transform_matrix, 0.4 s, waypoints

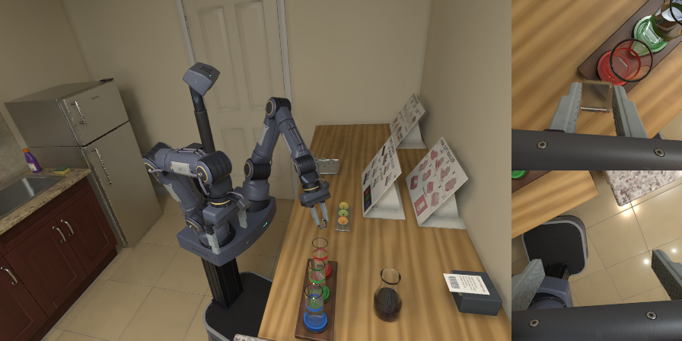R 402 -366 433, 0 0 -100, 0 -100 0, 110. L 487 34 234, 36 -18 -92, -47 -88 -1, 31. Base. Camera 908 -803 991, -57 67 -48, 80 59 -13
right matrix: 1.000 0.001 0.005 0.402 0.001 -1.000 0.001 -0.366 0.005 -0.001 -1.000 0.433; gripper: 0.110
left matrix: 0.808 -0.467 0.360 0.487 -0.429 -0.884 -0.183 0.034 0.403 -0.007 -0.915 0.234; gripper: 0.031
base: 0.000 0.000 0.000

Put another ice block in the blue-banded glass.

right matrix: 1.000 0.001 0.004 0.402 0.001 -1.000 0.000 -0.366 0.004 0.000 -1.000 0.433
left matrix: 0.592 -0.761 0.265 0.540 -0.695 -0.649 -0.309 -0.109 0.407 -0.001 -0.913 0.239; gripper: 0.026
